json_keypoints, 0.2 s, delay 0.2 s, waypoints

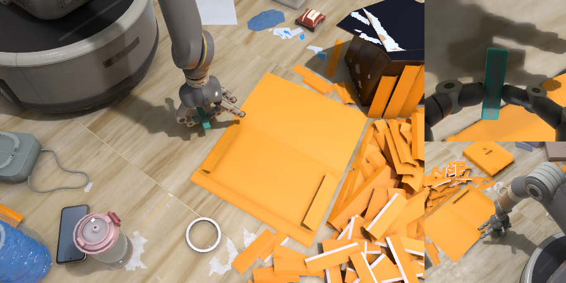R 562 36 45, 4 7 -100, 50 86 8, 16, tips 0 -23 157, 30 107 171, 0 16 159, -30 108 170. Camera 942 -400 835, -33 41 -85, 79 62 -1
{"arm": {"points": [557.6, 28.6, 164.8, 553.3, 20.8, 43.7, 571.6, 52.1, 46.5], "thumb": [0.0, -23.2, 157.4], "index": [30.3, 106.5, 170.6], "middle": [0.0, 16.4, 159.3], "ring": [-30.3, 108.4, 170.1]}}

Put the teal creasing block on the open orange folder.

{"arm": {"points": [557.8, 28.2, 170.6, 556.8, 26.6, 50.1, 568.1, 46.2, 51.9], "thumb": [0.0, -18.8, 155.5], "index": [30.3, 98.4, 175.2], "middle": [0.0, 10.5, 155.9], "ring": [-30.3, 107.4, 170.1]}}
